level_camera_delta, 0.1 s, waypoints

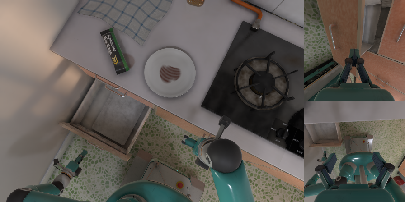R 154 702 -45, 0 100 0, 89 0 -46, 96. L -382 1231 -105, 36 63 68, 33 -77 54, 0. Camera 1614, 0 99 16, 100 0 0

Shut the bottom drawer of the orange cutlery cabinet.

R500500500 L506552512501498496501
